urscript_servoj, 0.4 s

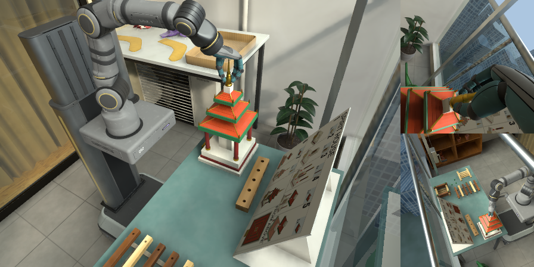R joints -28 1 -23 91 27 62 -48, 472 117 322, -2 0 -100, 70 71 -1, 12, tips 14 25 104, 18 51 105, 4 49 105. Torso joints 465. Camera 784 -498 708, -44 62 -66, 85 52 -8
servoj([-0.4927, 0.0242, -0.4099, 1.5810, 0.4717, 1.0825, -0.8305])
rq_move(217)
set_thumb([0.014, 0.025, 0.104])
set_index([0.018, 0.051, 0.105])
set_middle([0.004, 0.049, 0.105])
set_torso([0.465])

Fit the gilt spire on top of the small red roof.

servoj([-0.4927, 0.0274, -0.4097, 1.5785, 0.4731, 1.0823, -0.8303])
rq_move(212)
set_thumb([0.014, 0.024, 0.105])
set_index([0.018, 0.052, 0.106])
set_middle([0.004, 0.050, 0.105])
